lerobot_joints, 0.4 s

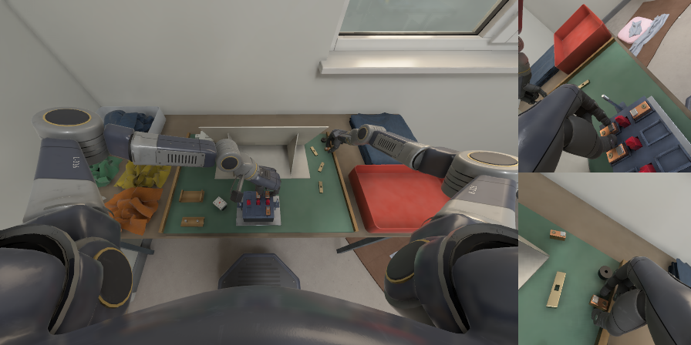R joints 47 75 -116 50 107 -24 -1, 641 -337 827, -1 17 -99, 100 2 0, 12, tips 15 28 124, 15 66 125, 6 43 74, -10 40 66, -22 39 59. L joints 27 84 -114 101 93 -32 -22, 363 -32 902, -1 0 -100, 1 100 0, 7, tips 15 -31 125, 16 -61 126, 7 -45 64, -10 -42 58, -22 -41 52. Torso joints 624. Base. Head 0 58. Camera 103 -1 1471, 53 0 -85, 0 -100 0
{"right_j1.pos": 46.6, "right_j2.pos": 75.4, "right_j3.pos": -115.6, "right_j4.pos": 50.3, "right_j5.pos": 107.0, "right_j6.pos": -23.9, "right_j7.pos": -1.5, "right_grip.pos": 12, "right_thumb_x.pos": 15.2, "right_thumb_y.pos": 27.6, "right_thumb_z.pos": 124.2, "right_index_x.pos": 15.4, "right_index_y.pos": 65.6, "right_index_z.pos": 125.5, "right_middle_x.pos": 6.5, "right_middle_y.pos": 43.2, "right_middle_z.pos": 74.1, "right_ring_x.pos": -10.0, "right_ring_y.pos": 40.1, "right_ring_z.pos": 66.1, "right_little_x.pos": -21.6, "right_little_y.pos": 39.3, "right_little_z.pos": 59.3, "left_j1.pos": 26.6, "left_j2.pos": 83.5, "left_j3.pos": -114.1, "left_j4.pos": 101.0, "left_j5.pos": 92.8, "left_j6.pos": -32.1, "left_j7.pos": -22.4, "left_grip.pos": 7, "left_thumb_x.pos": 15.0, "left_thumb_y.pos": -30.9, "left_thumb_z.pos": 125.3, "left_index_x.pos": 15.6, "left_index_y.pos": -61.0, "left_index_z.pos": 126.5, "left_middle_x.pos": 6.6, "left_middle_y.pos": -44.7, "left_middle_z.pos": 64.4, "left_ring_x.pos": -9.7, "left_ring_y.pos": -41.7, "left_ring_z.pos": 57.7, "left_little_x.pos": -21.7, "left_little_y.pos": -40.9, "left_little_z.pos": 52.0, "t1.pos": 624.3, "forward.pos": 0.0, "left.pos": 0.0, "turn_left.pos": 0.0, "pan.pos": -0.1, "tilt.pos": 58.1}

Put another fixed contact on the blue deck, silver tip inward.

{"right_j1.pos": 46.4, "right_j2.pos": 74.7, "right_j3.pos": -115.1, "right_j4.pos": 49.6, "right_j5.pos": 107.1, "right_j6.pos": -23.9, "right_j7.pos": -2.3, "right_grip.pos": 2, "right_thumb_x.pos": 15.3, "right_thumb_y.pos": 34.3, "right_thumb_z.pos": 124.2, "right_index_x.pos": 16.5, "right_index_y.pos": 57.1, "right_index_z.pos": 125.6, "right_middle_x.pos": 6.4, "right_middle_y.pos": 43.1, "right_middle_z.pos": 74.1, "right_ring_x.pos": -10.0, "right_ring_y.pos": 40.1, "right_ring_z.pos": 66.2, "right_little_x.pos": -21.0, "right_little_y.pos": 39.3, "right_little_z.pos": 58.7, "left_j1.pos": 26.5, "left_j2.pos": 83.5, "left_j3.pos": -114.2, "left_j4.pos": 101.0, "left_j5.pos": 92.8, "left_j6.pos": -32.1, "left_j7.pos": -22.4, "left_grip.pos": 11, "left_thumb_x.pos": 14.9, "left_thumb_y.pos": -29.6, "left_thumb_z.pos": 124.7, "left_index_x.pos": 14.9, "left_index_y.pos": -64.0, "left_index_z.pos": 125.7, "left_middle_x.pos": 6.6, "left_middle_y.pos": -43.4, "left_middle_z.pos": 73.4, "left_ring_x.pos": -9.7, "left_ring_y.pos": -40.7, "left_ring_z.pos": 61.7, "left_little_x.pos": -21.8, "left_little_y.pos": -39.8, "left_little_z.pos": 56.4, "t1.pos": 624.3, "forward.pos": 0.0, "left.pos": 0.0, "turn_left.pos": 0.0, "pan.pos": -0.1, "tilt.pos": 58.1}
